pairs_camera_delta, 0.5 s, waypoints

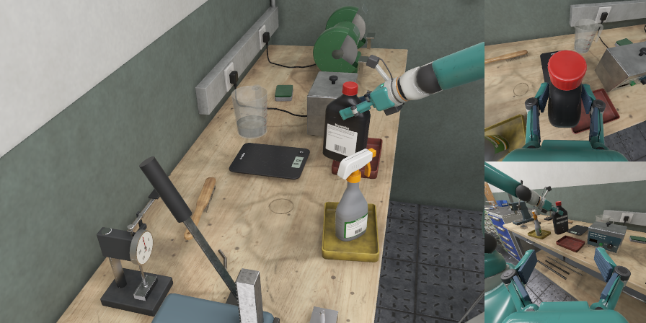R 735 -307 1444, -94 29 -19, -32 -49 81, 96. L 286 -139 1311, -65 23 73, 58 -47 66, 56. Camera 832, -8 -84 -53

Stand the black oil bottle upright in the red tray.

R: position x=+0 y=+0 z=+0 | L: position x=+31 y=-34 z=+50 rotation rx=+1.4 ry=+28.3 rz=+16.7 grip=-3
